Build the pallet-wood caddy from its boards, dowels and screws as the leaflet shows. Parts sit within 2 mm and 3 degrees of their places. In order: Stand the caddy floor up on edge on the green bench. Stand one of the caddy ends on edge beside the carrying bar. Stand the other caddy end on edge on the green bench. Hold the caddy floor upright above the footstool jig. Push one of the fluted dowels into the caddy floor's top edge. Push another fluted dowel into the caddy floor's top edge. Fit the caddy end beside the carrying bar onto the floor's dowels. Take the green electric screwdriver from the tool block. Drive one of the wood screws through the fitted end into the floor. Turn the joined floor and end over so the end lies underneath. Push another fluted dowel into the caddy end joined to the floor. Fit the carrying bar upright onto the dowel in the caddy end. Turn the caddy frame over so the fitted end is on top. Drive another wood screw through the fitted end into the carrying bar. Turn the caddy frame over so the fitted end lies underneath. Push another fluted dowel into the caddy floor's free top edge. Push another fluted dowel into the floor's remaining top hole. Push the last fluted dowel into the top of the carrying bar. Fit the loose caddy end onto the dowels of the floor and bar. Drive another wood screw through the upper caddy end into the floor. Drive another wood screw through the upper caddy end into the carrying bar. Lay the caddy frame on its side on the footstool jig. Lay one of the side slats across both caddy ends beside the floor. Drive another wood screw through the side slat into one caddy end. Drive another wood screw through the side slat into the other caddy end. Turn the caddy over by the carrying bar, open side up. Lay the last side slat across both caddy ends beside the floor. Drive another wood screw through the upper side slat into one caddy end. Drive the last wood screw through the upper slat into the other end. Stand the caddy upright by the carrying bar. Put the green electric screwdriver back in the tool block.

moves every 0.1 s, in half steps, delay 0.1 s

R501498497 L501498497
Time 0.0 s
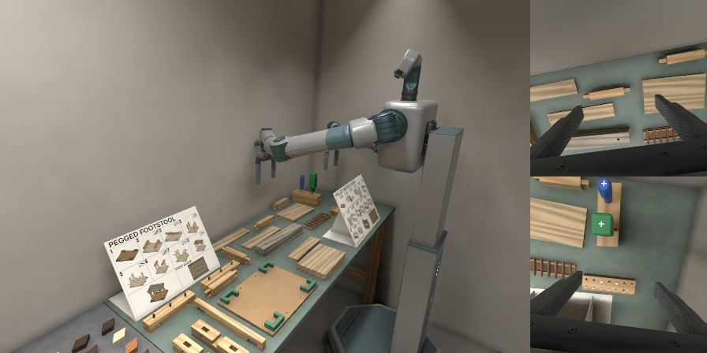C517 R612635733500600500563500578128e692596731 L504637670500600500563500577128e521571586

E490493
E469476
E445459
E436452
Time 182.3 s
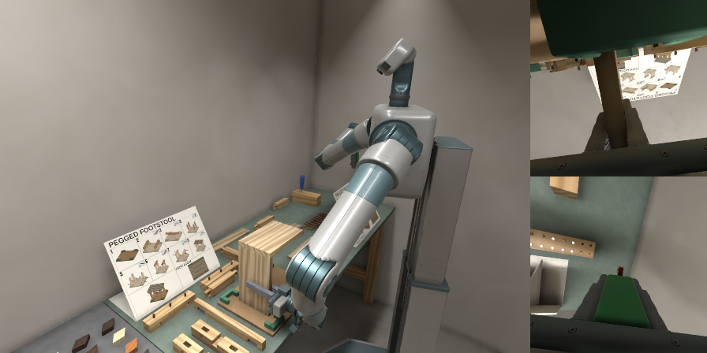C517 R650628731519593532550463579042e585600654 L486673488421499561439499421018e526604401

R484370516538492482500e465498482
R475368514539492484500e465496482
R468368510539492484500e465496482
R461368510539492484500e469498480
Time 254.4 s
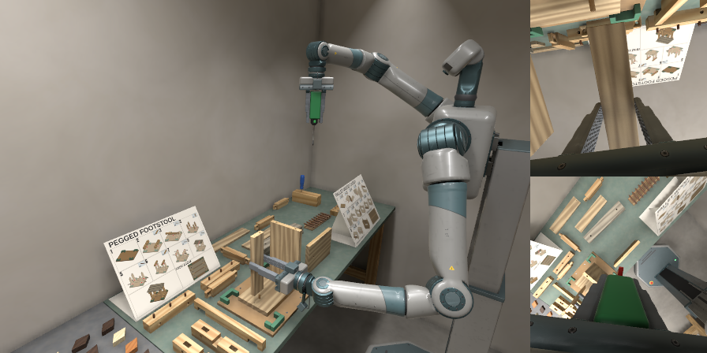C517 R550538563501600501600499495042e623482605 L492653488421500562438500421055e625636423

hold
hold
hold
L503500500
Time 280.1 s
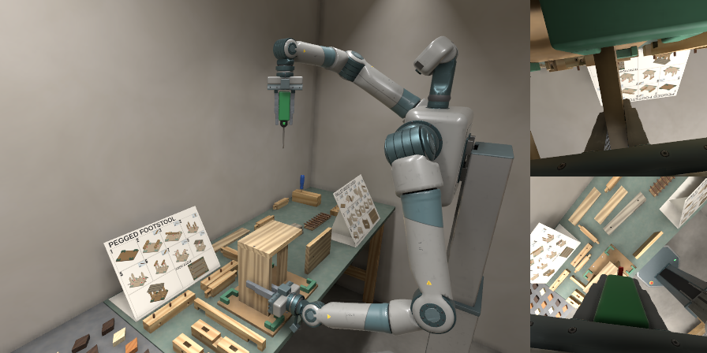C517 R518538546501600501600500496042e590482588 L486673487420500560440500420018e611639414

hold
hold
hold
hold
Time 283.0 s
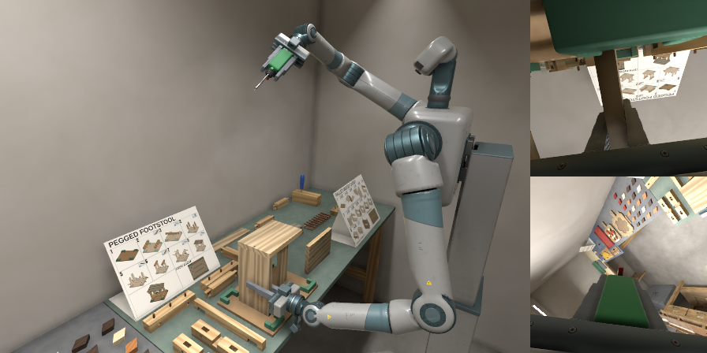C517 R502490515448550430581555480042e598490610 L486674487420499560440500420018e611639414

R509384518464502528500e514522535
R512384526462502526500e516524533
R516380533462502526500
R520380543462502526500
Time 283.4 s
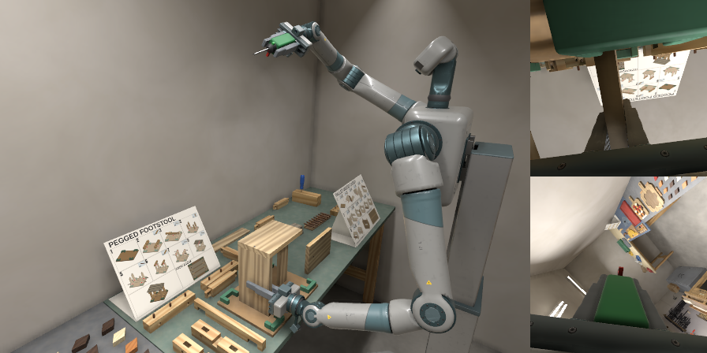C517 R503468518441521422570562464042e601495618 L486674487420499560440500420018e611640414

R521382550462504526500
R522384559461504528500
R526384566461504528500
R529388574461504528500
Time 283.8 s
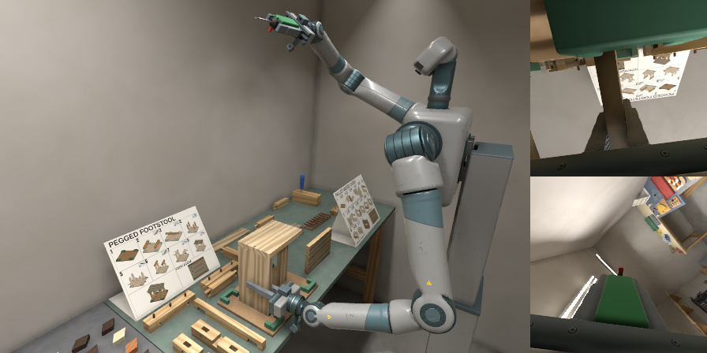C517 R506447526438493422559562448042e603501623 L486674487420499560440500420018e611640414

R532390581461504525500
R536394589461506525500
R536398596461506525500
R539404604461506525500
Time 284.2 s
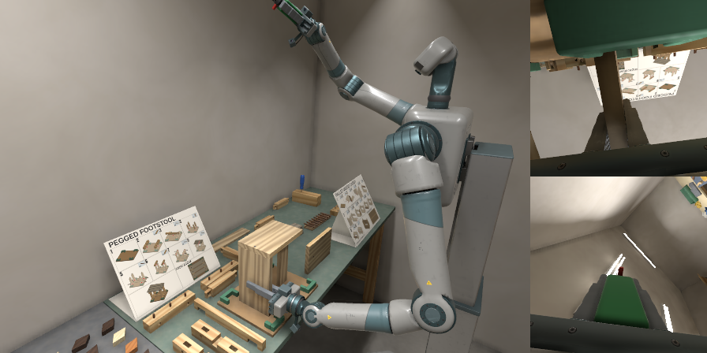C517 R510431539439469427549557435042e604505626 L486674487420499560440500420018e611640414

R540410608460506523500
R543416611460506523500
R543422615461506522500
R546428619461506522500
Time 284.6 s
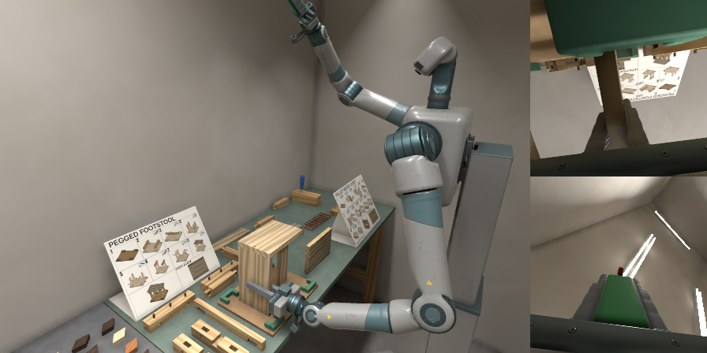C517 R516415557443445440539546420042e605512630 L486674487420499560440500420018e611640414

R548436625460508521500
R548444627460508520500
R552450629462508519500
R550458631462508519500
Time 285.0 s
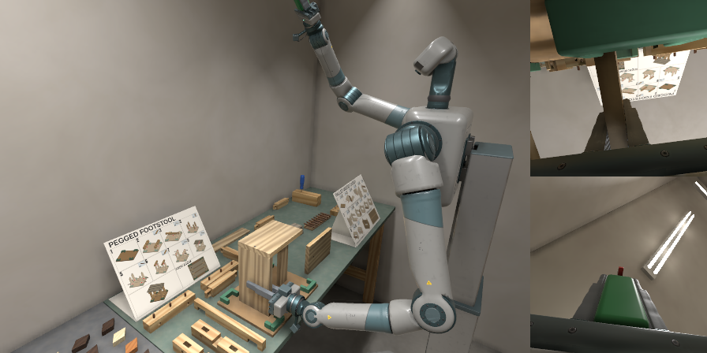C517 R523404579448426457530531410042e606519633 L486674487420499560440500420018e611640414

R550464631462508519500
R550472631463508518500
R552478629463506518500
R553484631465508517500
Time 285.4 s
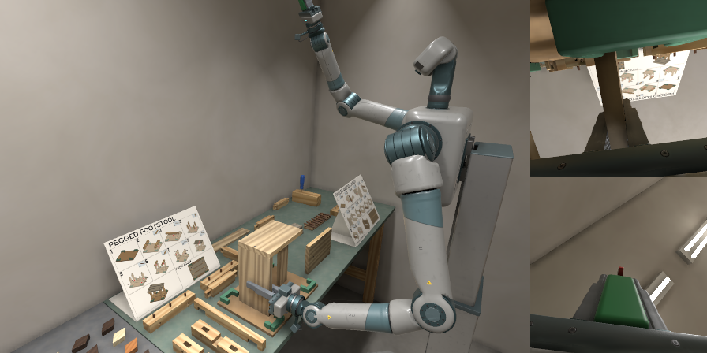C517 R531398602456413478524512404042e605526635 L486674487420499560440500420018e611640414

R553492631464508515500
R553498631464508515500
R556506631464508515500
R556510631464508515500
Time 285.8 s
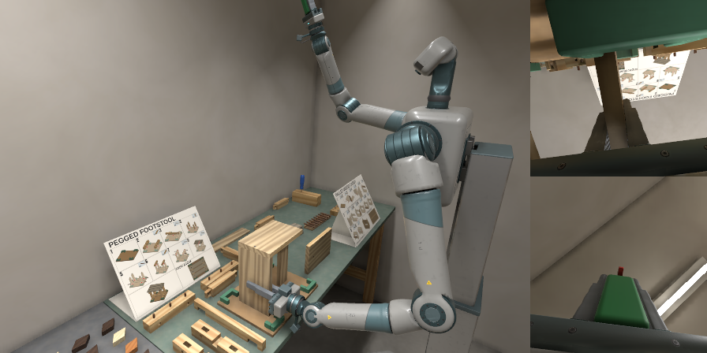C517 R540397628465406502519491402042e606534636 L486674487420499560440500420018e611640414

R554518630465508514500
R555522627465506514500
R554528625465506514500
R555534624464508512500
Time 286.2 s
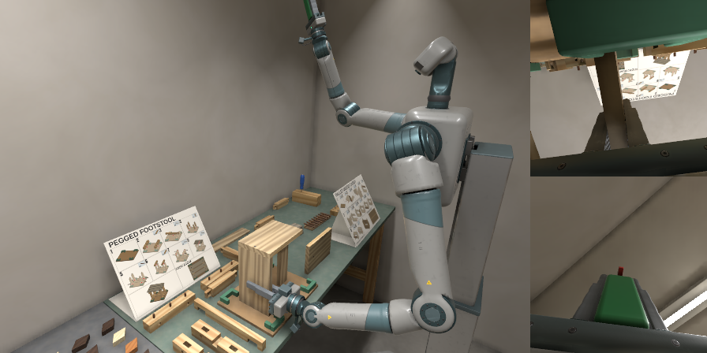C517 R548400649472406520516474405042e607538637 L486674487420499560440500420018e611640414

R556540621464508512500
R554542613467508510500
R540530578476506508500
hold
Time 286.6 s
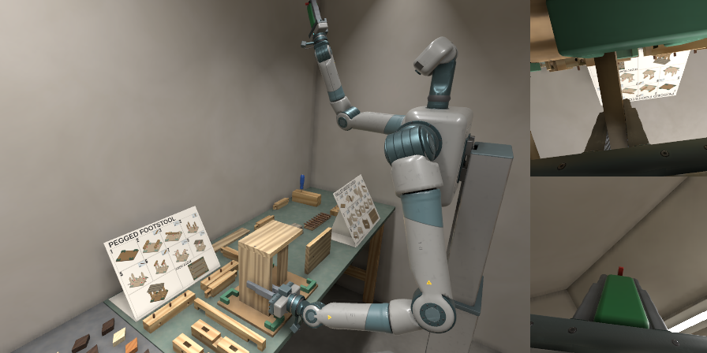C517 R558408673481412543514455412042e608543638 L486674487420499560440500420018e611640414

hold
hold
hold
hold
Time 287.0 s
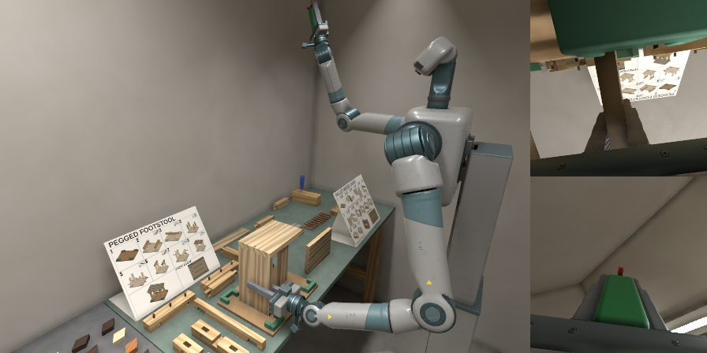C517 R559409676482413546514452414042e608544638 L486674487420499560440500420018e611640414

hold
hold
R502496496
hold
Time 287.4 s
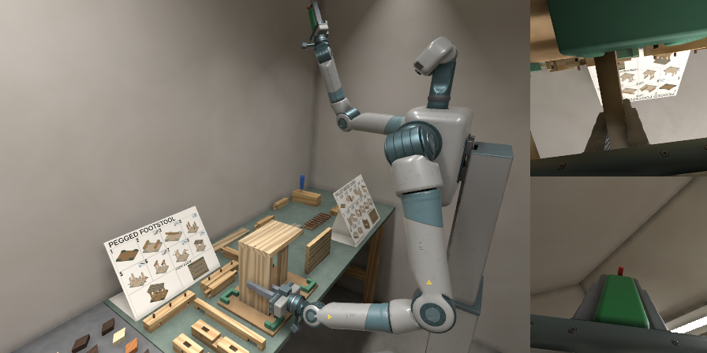C517 R559409675482413546514452414042e608544638 L486674487420499560440500420018e611640414

hold
hold
R521516537490502503500
R540538578478504507500
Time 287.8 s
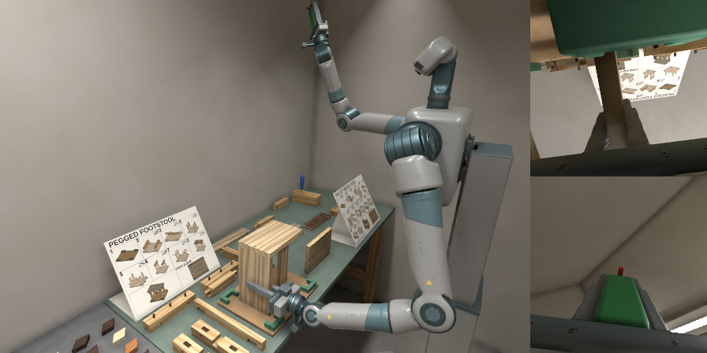C517 R559409675482413546514452414042e608544638 L486674487420499560440500420018e611640414

R554558610467506510500
R556568616466508511500
R555574611465508510500
R553576605465508510500
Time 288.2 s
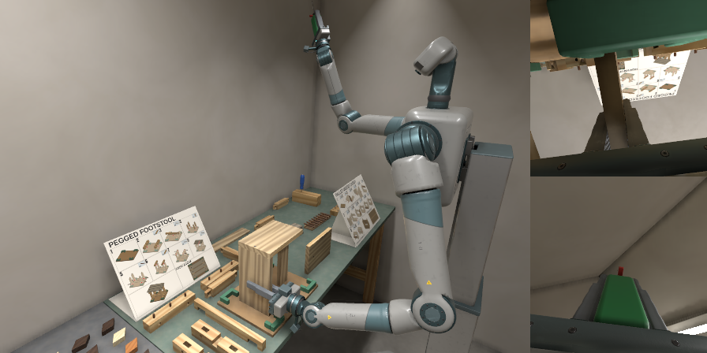C517 R567419694488422561514438423042e610549639 L486674487420499560440500420018e611640414

R554578600465506510500
R554582597467508510500
R554586593467508510500
R552590591466508508500
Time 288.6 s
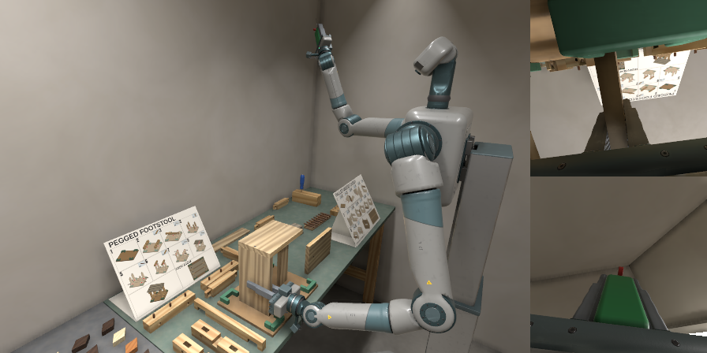C517 R576434712495435576515424436042e612554640 L486674487420499560440500420018e611640414

R551592587466506508500
R552596581466506508500
R551600577466506508500
R552602574466508508500
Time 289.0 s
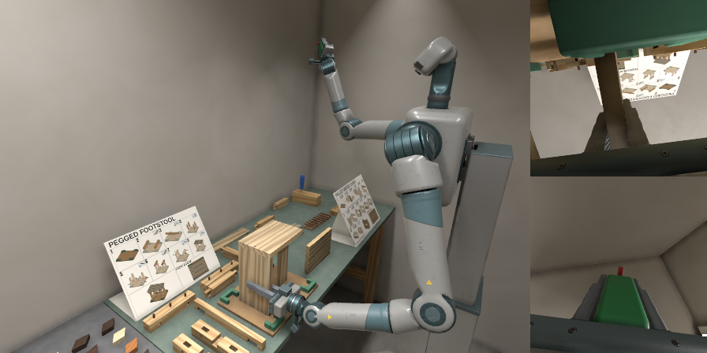C517 R583449725500449586517415450042e614557640 L486674487420499560440500420018e611640415

R549606571466508508500
R548608566466508508500
R548612562466506508500
R548616559468506507500
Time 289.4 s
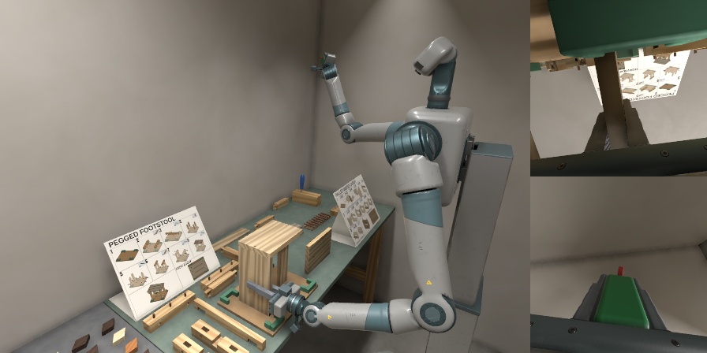C517 R593470740507470595520407469042e616563641 L486674487420499560440500420018e611640414

R550620555466506508500
R550622552465508507500
R548624546465508507500
R546624540465506507500
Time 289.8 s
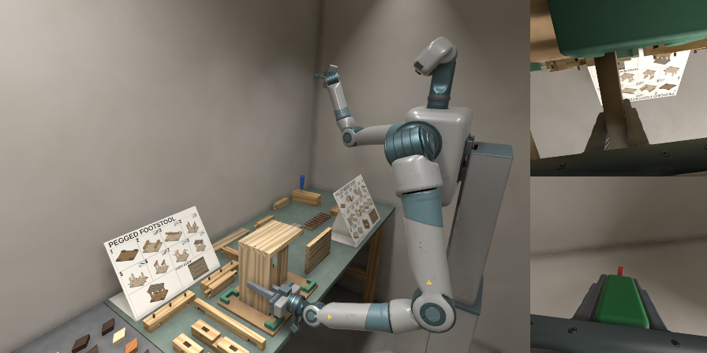C517 R601491750511490599523403488042e618567641 L486674487420499560440500420018e611640414

R544628534466506508500e504522495
R544626531466506508500
R542628525466506508500
R541628521465506507500
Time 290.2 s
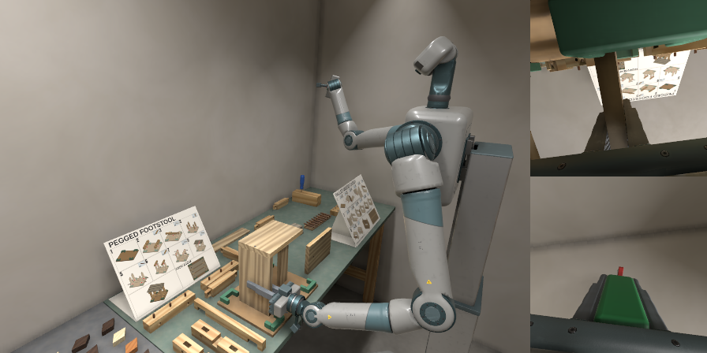C517 R607511757514508599527404504042e620571640 L486674487420499560440500420018e611639415

R539628515465506507500
R539630511465508507500
R538630506466508508500
R537632502463506508500
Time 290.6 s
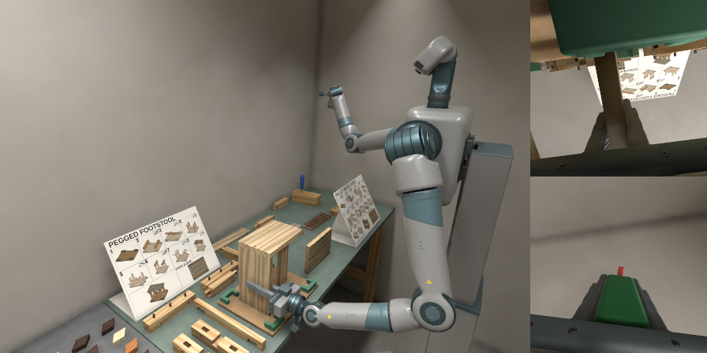C517 R615537761518531593532408525042e622576640 L486674487420499560440500420018e611639415

R536634495463506508500
R535634490463506508500
R532636483465506510500
R530634480465506510500
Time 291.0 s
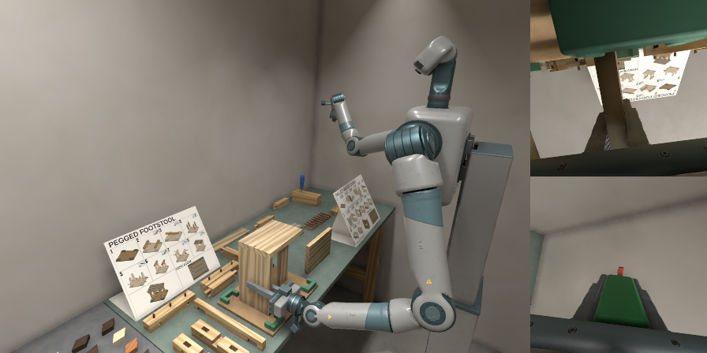C517 R621562761519551584537417542042e625581640 L486674487420499560440500420018e611639415

R529634472462506509500e504516495
R527634466462506509500
R524632459460506510500
R523632455460508511500
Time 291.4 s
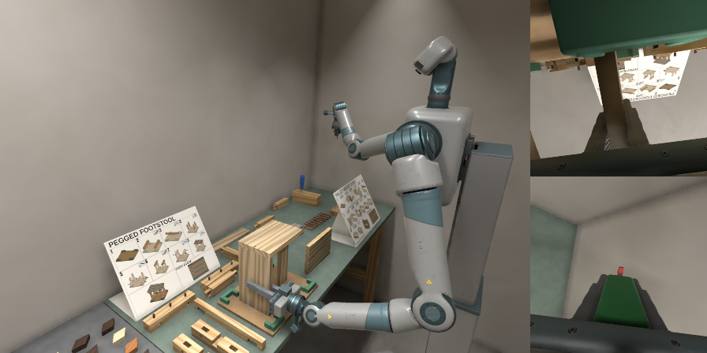C517 R625583757518567572542429556042e626584639 L486674487420499560440500420018e611639415

R521630449460508510500
R519628443459506512500
R517622437460506513500
R513618432460506513500
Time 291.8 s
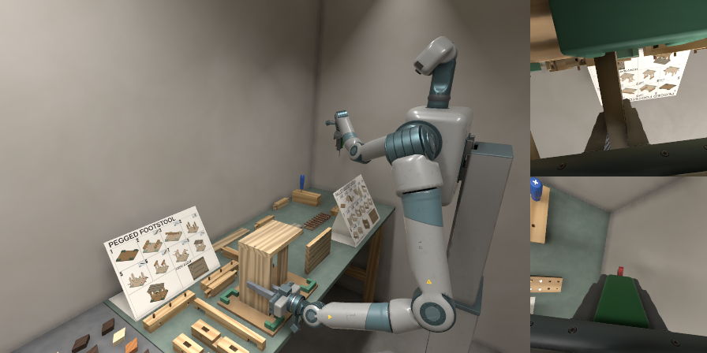C517 R629607750516583553549447569042e628588638 L486674487420499560440500420018e611639415

R509612427460506513500
R506606422460506513500
R504602416458506515500
R501596413458506515500e505514494
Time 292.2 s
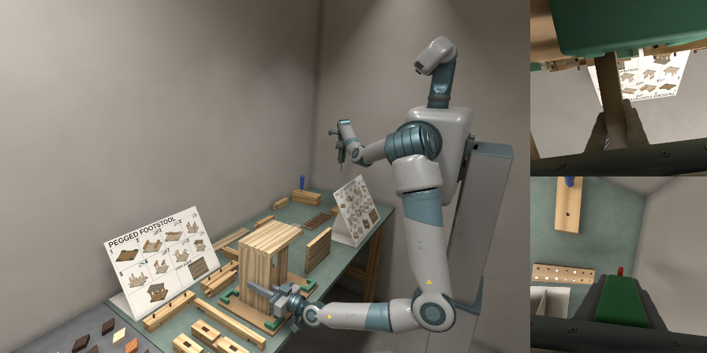C517 R631630736509596528556472578042e631593636 L486674487420499560440500420018e611639415

R497588414461506515500e504512495
R497582421465506514500
R498574441475504510500
R499568460482502506500
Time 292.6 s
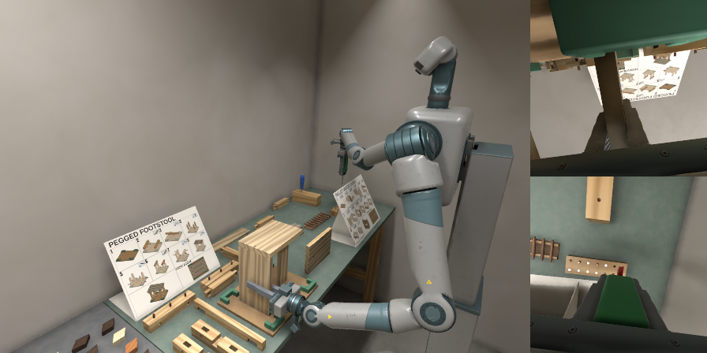C517 R630645724502600508560493580042e632595635 L486674487420499560440500420018e611639415

R500552480
R501536492
hold
R500502497
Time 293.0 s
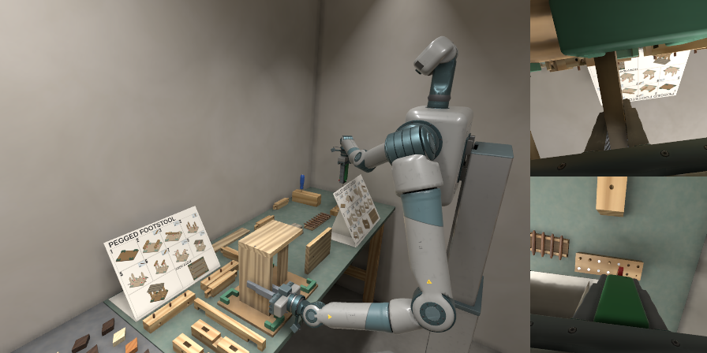C517 R630656719500600499560501580042e634597635 L486674487420499560440500420018e611639415

R500496497
hold
hold
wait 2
R500494497
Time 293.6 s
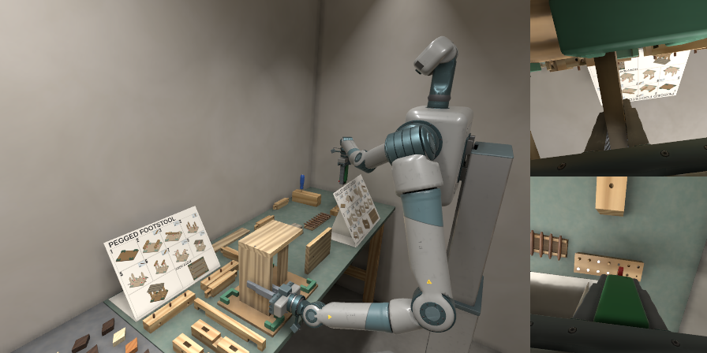C517 R630657719500600500560500580042e634598635 L486674487420499560440500420018e611639415

R498494497
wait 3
R502500499
R502508499
R502520499503500500500
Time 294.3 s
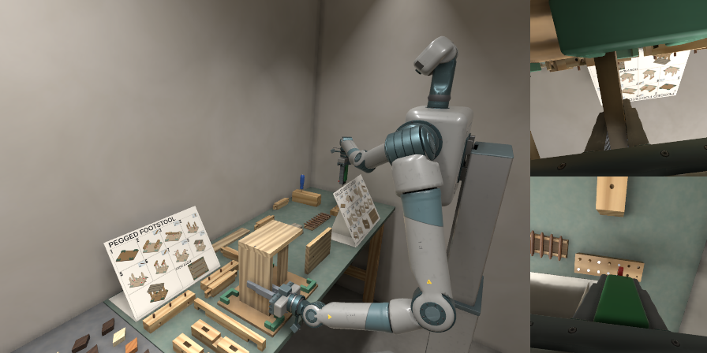C517 R630657719500600500560500580042e634598634 L486674487420499560440500420018e611639415

R500532497
R499538496
R500536497
R500530497
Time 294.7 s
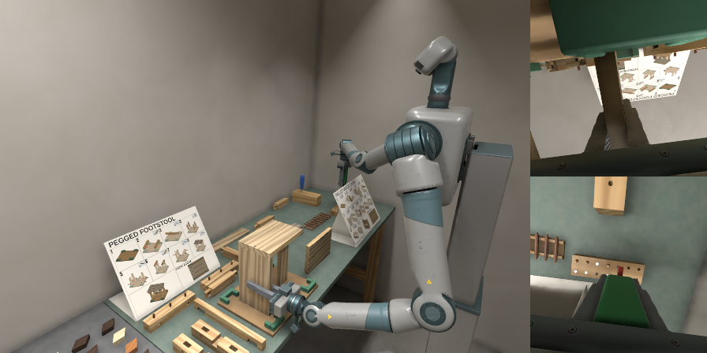C517 R630663719500600500560500580042e635600634 L486674487420499560440500420018e611639415

R502522499
R500516497
R500512497
R499508498
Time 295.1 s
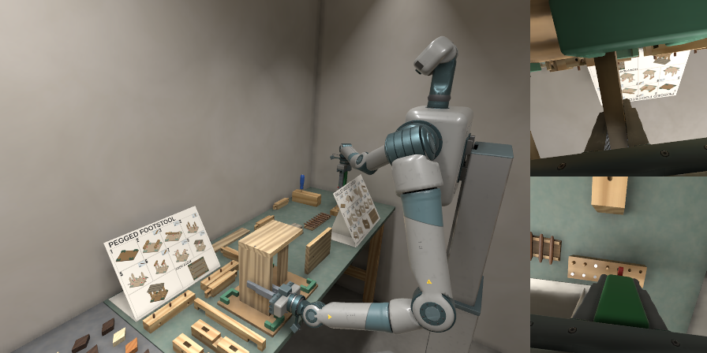C517 R630668719500600501560500580042e636600634 L486674487420499560440500420018e611639415

R499506498
R498506497
R499504496
R501502494
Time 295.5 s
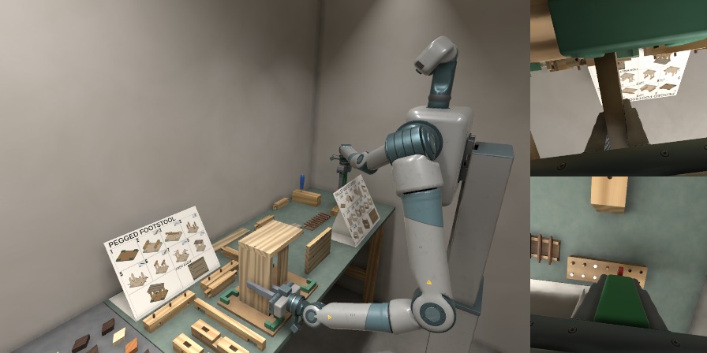C517 R630669719500600501560500580042e637600634 L486674487420499560440500420018e611639415

R504502495
R506502498
R504502502
R501502502
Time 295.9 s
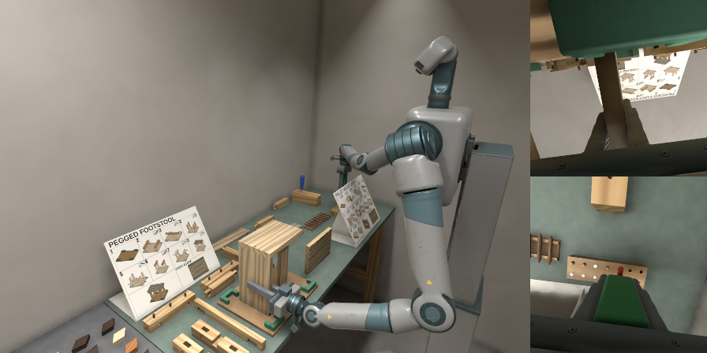C517 R630669719500600501560499580042e637601633 L486674487420499560440500420018e611639415

R496502501
hold
R498498497
R500494497
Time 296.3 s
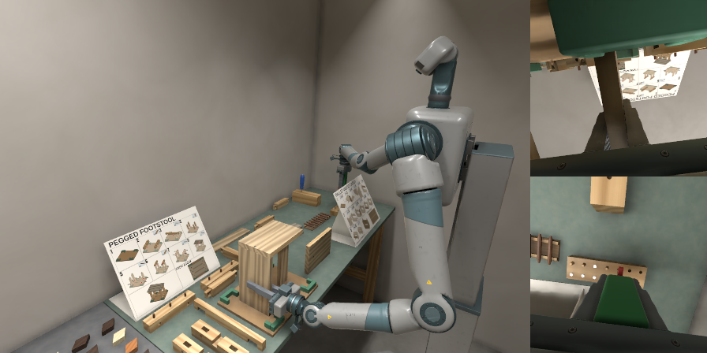C517 R630669719500600500560500580042e637599635 L486674487420499560440500420018e611639415

R502488496
R502482496
R502476496
R500474497
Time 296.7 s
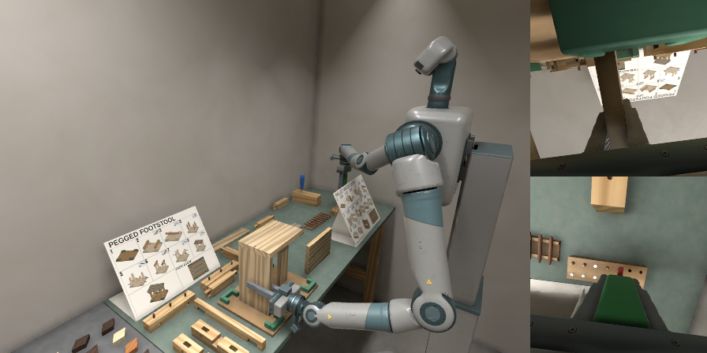C517 R630668719500600501560500580042e636600633 L486674487420499560440500420018e611639415

R500474497
R502474499
R500474497
R500472497
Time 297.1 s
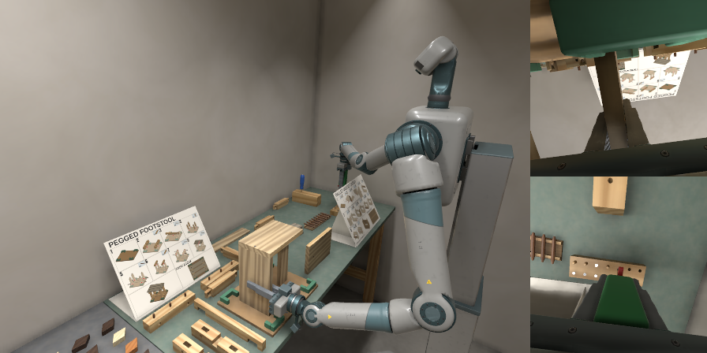C517 R630664719500600501560500580042e636600634 L486674487420499560440500420018e611639415

R500470497
R502462499
R502458496e488488504
R500460497e487488503
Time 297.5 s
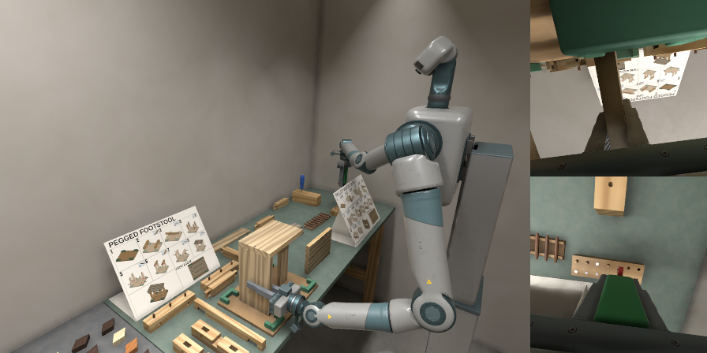C517 R630659719500600501560500580042e634599634 L486674487420499560440500420018e611639415

R500470497e490488503
R500480497
hold
hold
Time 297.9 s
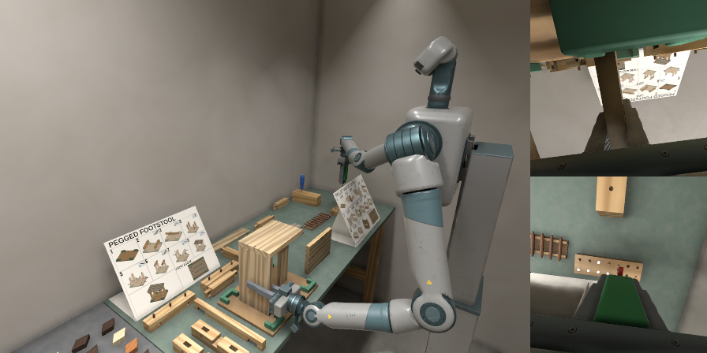C517 R630655719500600501560500580042e633598634 L486674487420499560440500420018e611639414

hold
R489490496503504500500
R475484494508510501500
R451474492514518502500
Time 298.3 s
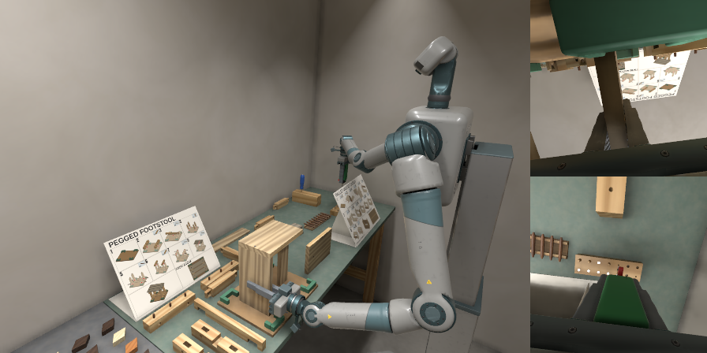C517 R628654719499600502562499578042e632598633 L486674488420500560440500420018e611639414

R431464490521526501500
R415454485525532503500
R407448481528534504500
R399444474528532504500
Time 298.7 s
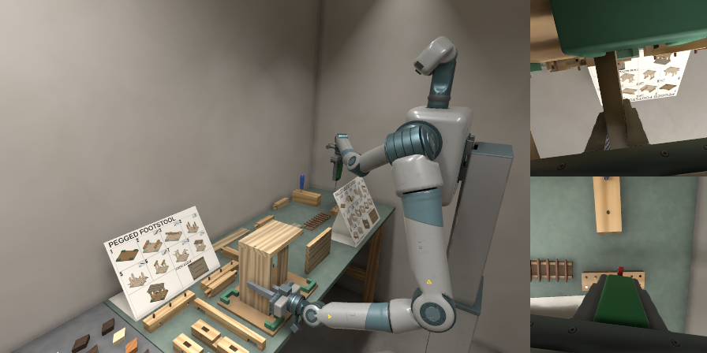C517 R617649718499599514573491568042e624601627 L486674488420500560440500420018e611639414

R397440471529530505500
R395438465528528506500
R397436461526526508500
R399436457525522509500
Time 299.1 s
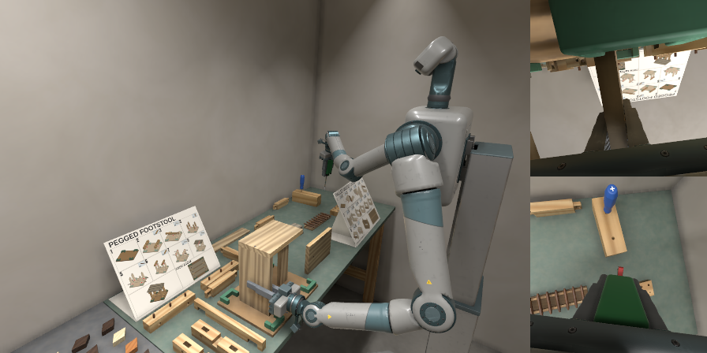C517 R597638712500594533586483549042e607603610 L486674487420500560440500420018e611639414

R399434454525518509500e430490422
R401434450523514510500
R401432447523512510500
R403432443521508511500
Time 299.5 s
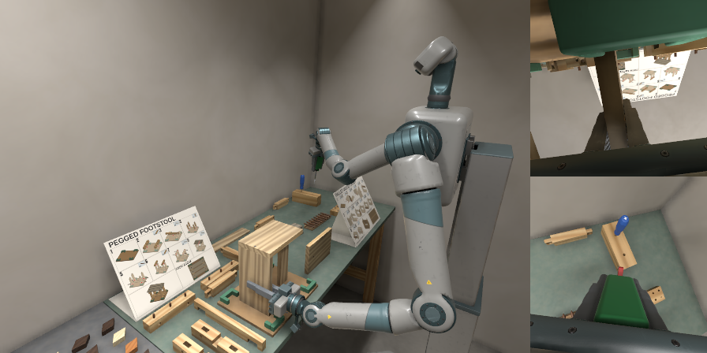C517 R581628705499589545590482539042e598602600 L486674487420500560440500420018e611639414

R405432439519506511500e466498436
R407432438517502512500e487512454
R409432434515498513500e500520467
R408432430513494517500e506522475 L502500499500500497500
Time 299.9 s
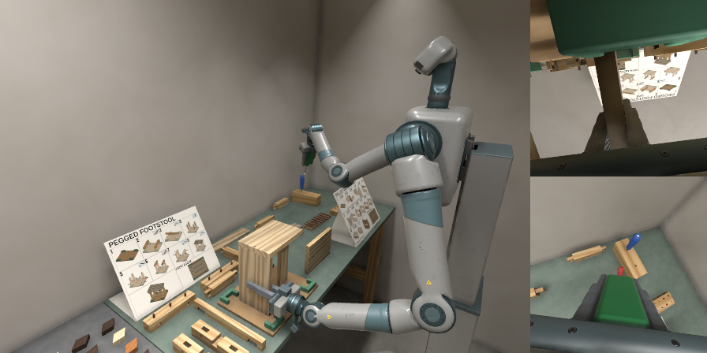C517 R564617694495583555593483533042e591602588 L486674487420500560440501420018e611639414

R408432427512490516500e505518481
R411432424511488517500e501512482 L502500499
R414434425509486515500e501508484
R416434421508484517500e498504484
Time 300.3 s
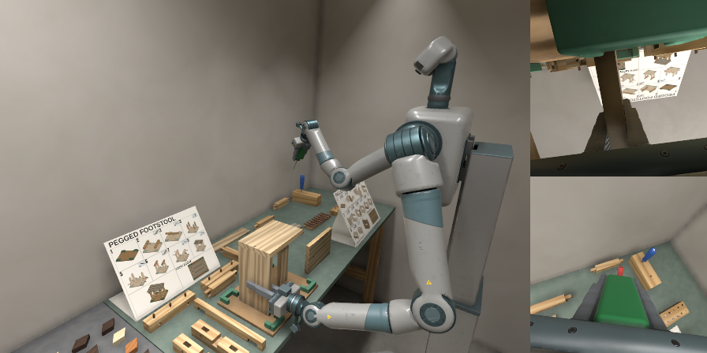C517 R546604680483577561592490538042e592606582 L486674487420500560440500420018e611639414

R418434419508482517500e497502490
R418436417505480516500e495500491
R421436414505478516500e498498497
R423436413503476518500e495494496
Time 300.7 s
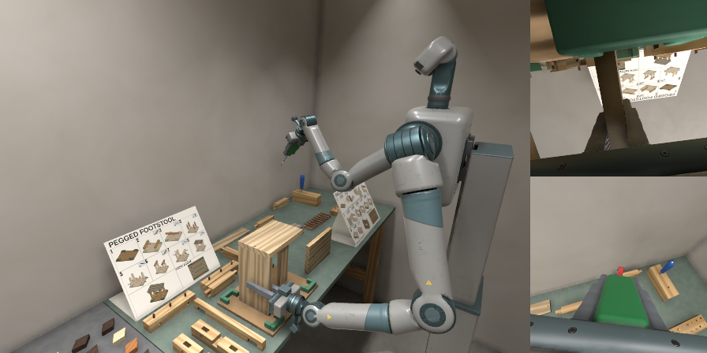C517 R531593666469572562588497548042e591606580 L486674487420500560440500420018e611639414

R425436409502474516500e497494502
R426436403501472517500e494492502
R426436398501470517500e493488508
R429436395498468517500e493486510
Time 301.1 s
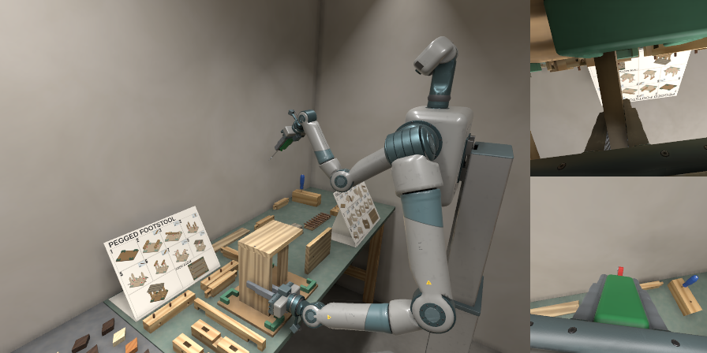C517 R518582649452567557579505561042e591605580 L486674487420500560440500420018e611639414

R431438394498466514500e495484519
R435440393497464512500e490480513
R439442391497464512500e491480517
R442444386494464512500e491476522
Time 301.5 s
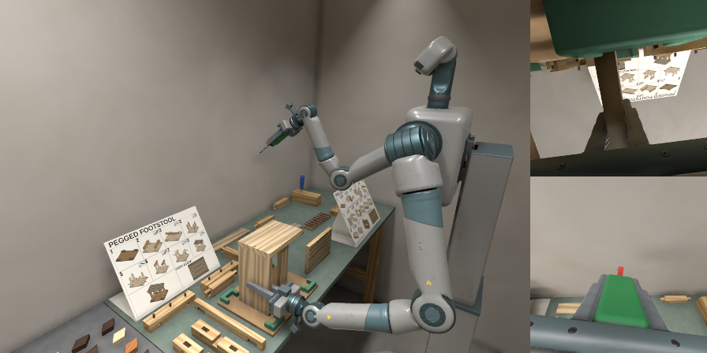C517 R505572630436562545565512575042e589602582 L486674487420499560440500420018e611639414

R447446385494464512500e495474536
R450448382495462509500e493470533
R456454380493462508500e491466535
R459456378492462503500e489462531
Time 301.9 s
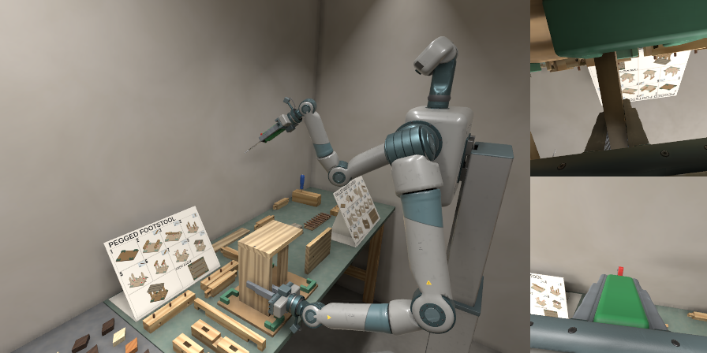C517 R497565612426560531549517585042e588599586 L486674487420499560440500420018e611639414

R464460374491464502500e489456539
R470466372492464499500e486452531
R477470371492466496500e486450531
R484478368491468492500e483442531
